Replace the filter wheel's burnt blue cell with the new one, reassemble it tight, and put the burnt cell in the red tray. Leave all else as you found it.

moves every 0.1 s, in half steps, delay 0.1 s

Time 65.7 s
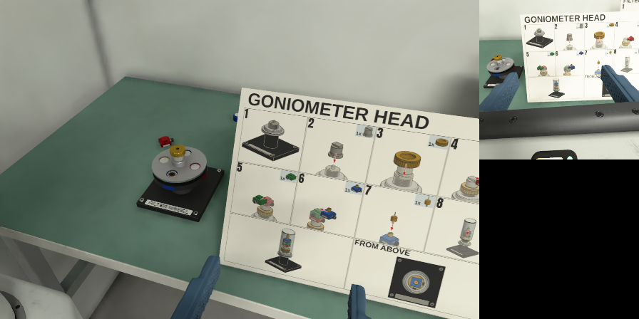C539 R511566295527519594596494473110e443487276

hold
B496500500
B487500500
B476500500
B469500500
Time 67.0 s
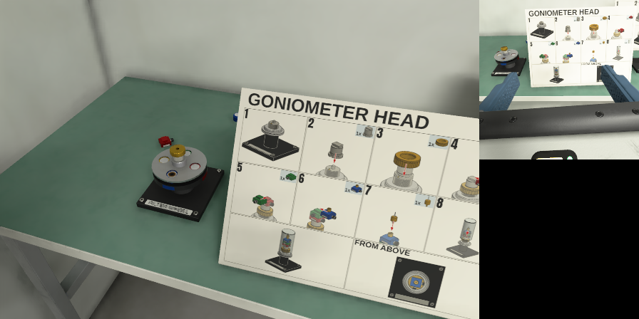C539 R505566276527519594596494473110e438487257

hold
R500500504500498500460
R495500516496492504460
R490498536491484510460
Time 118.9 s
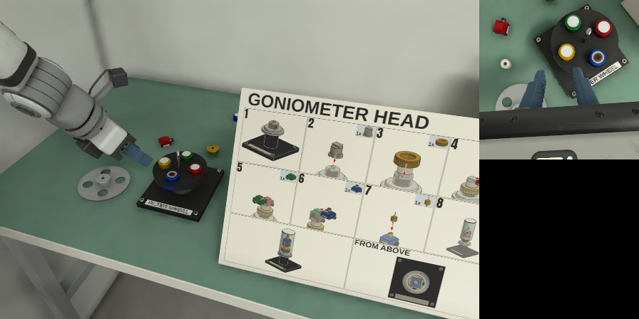C539 R456606386541583538567500426036e414483312

R567504476500518496500
R541512484500510498500
R518512493500506498500
R506504498
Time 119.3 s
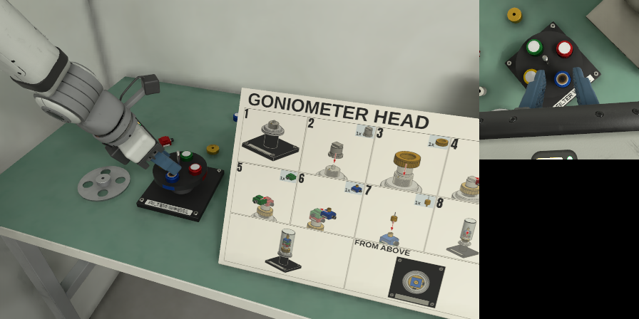C539 R469607381546583533558500419036e419484312

hold
hold
R500512498
R500522498500500502500
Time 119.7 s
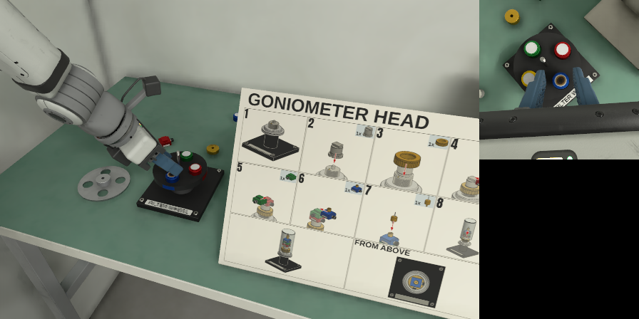C539 R469608381547582533558500418036e419484313

R500526500
R500524500
hold
R500504500
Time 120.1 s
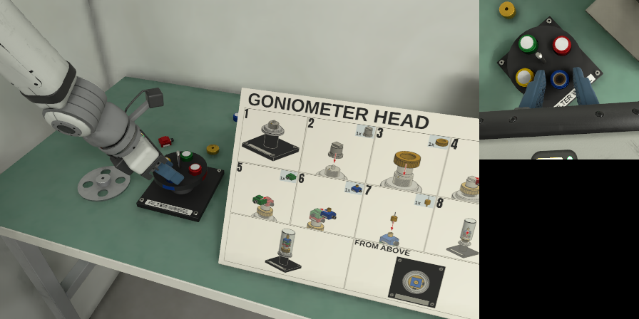C539 R469613381546583532558500418036e422486317

hold
R500500500500498500464
hold
hold
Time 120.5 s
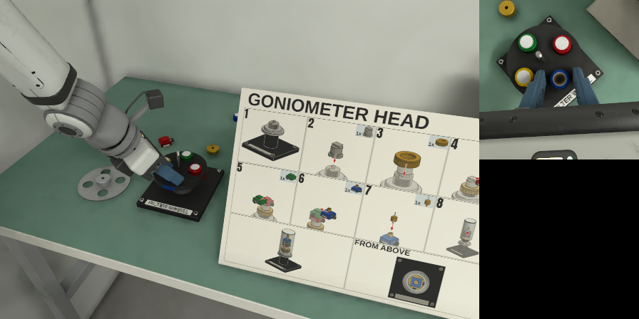C539 R469613381546583533558500419034e422486317

hold
hold
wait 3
R500484500
R500468500
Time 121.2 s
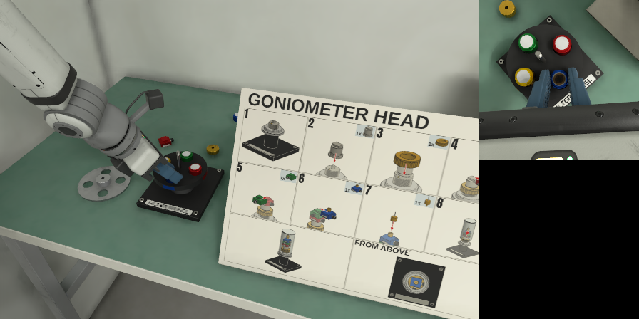C539 R469613381546583533558500419024e422486317

R502452504
R507444514
R518440537
R529442560500498500500
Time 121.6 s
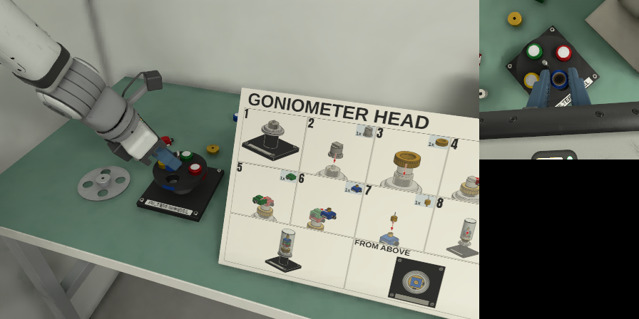C539 R470604383546583533558500419024e419483310

R538462580
R543486593500498500500
R547506599500496498500
R547518597
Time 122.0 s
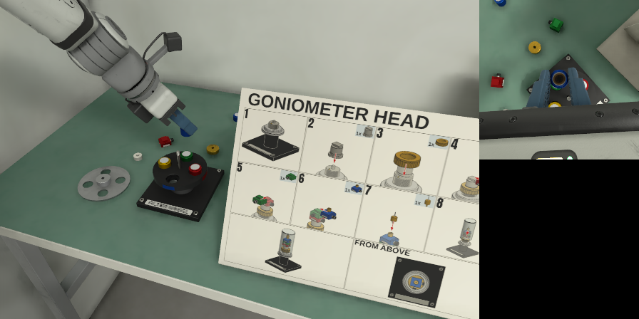C539 R477596399545583533559500419024e421486316

R543532591502498500500
R541542588502498500500
R539554584
R536564576
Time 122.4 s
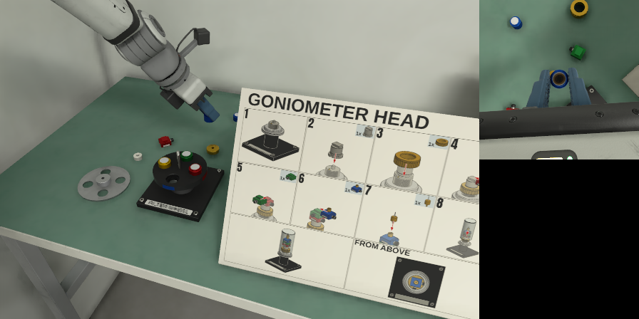C539 R488603422545583534561500420024e432500338

R531576564502498498500
R523582549
R514574531500498500500
R507560514
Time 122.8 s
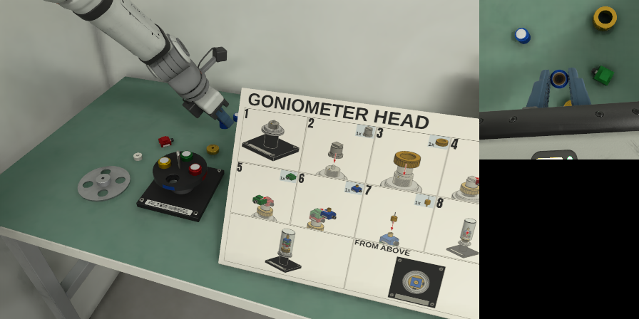C539 R493618434545582535561500421024e437511348

R502540502
R500524500
hold
R500504500
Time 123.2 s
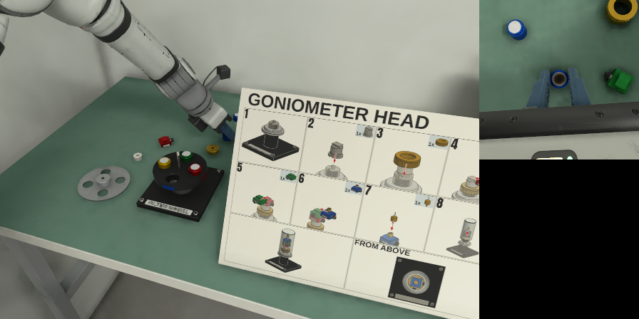C539 R494627436545583535562500421024e439517353

hold
hold
R500500500
hold
hold
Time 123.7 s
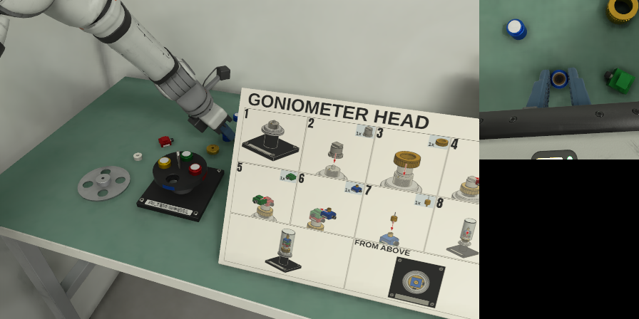C539 R494627436545583535562500421024e439517353

hold
R500500500500500500515
R500500500500500500513
hold
hold
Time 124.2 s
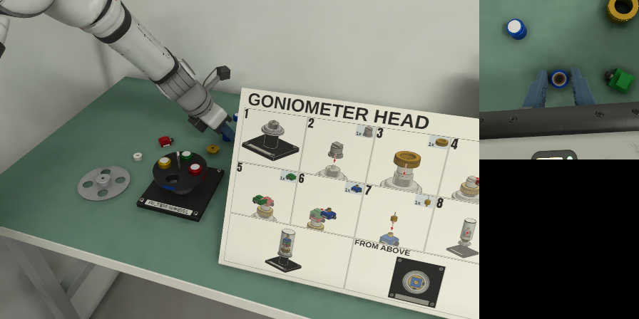C539 R494628436545583535562500421035e439517353

hold
hold
R500488500
R502476502
R505466514502500500503
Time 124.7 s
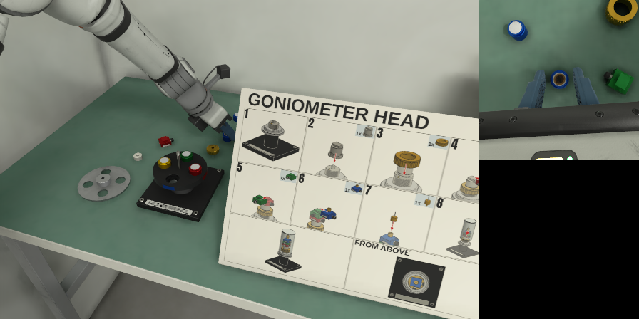C539 R494626436545583535562500421037e439516353

R510462533
R517470557500498498500
R522482575500496498500
R522498579
